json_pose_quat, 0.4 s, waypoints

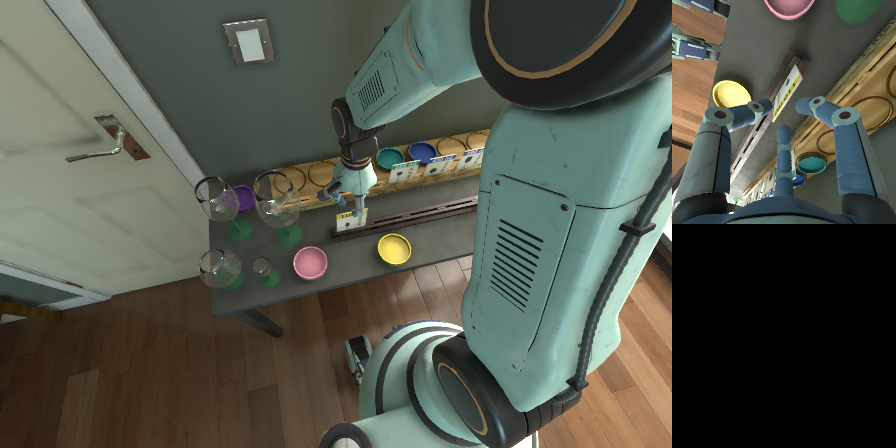R 370 70 150, -6 0 -100, 100 0 -6, 32, tips 0 -24 147, 21 12 147, -21 12 147. Base. Head -14 62. Camera 34 195 717, 45 -11 -88, -24 -97 0
{"arm": {"position": [0.370, 0.070, 0.150], "rotation": [0.022, -0.707, -0.706, 0.021], "gripper": 0.032, "thumb": [0.000, -0.024, 0.147], "index": [0.021, 0.012, 0.147], "middle": [-0.021, 0.012, 0.147]}, "base": [0.000, 0.000, 0.000], "head": [-0.240, 1.086]}

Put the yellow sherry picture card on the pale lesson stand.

{"arm": {"position": [0.370, 0.070, 0.071], "rotation": [0.027, -0.707, -0.706, 0.023], "gripper": 0.033, "index": [0.022, 0.012, 0.147]}, "head": [-0.238, 1.086]}
